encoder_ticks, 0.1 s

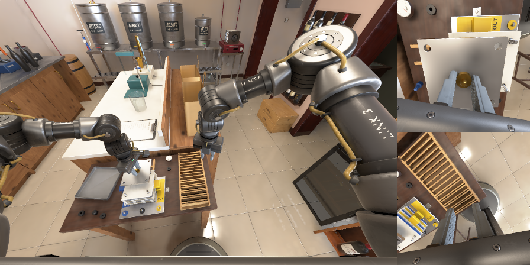R joints 110 2 -119 105 -58 12 26, 463 -36 1121, 0 0 -100, -26 -97 0, 30. L joints 86 45 -108 110 -71 -10 57, 456 314 1009, 1 0 -100, -99 12 -1, 25. Torso joints 919. Base. Head 0 46. Camera 129 1 1617, 70 0 -72, 0 -100 0
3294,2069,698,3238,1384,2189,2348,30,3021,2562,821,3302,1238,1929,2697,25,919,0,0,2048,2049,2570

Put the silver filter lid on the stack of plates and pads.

3296,2070,699,3241,1384,2188,2350,30,3013,2559,813,3294,1249,1924,2691,0,919,0,0,2048,2048,2569
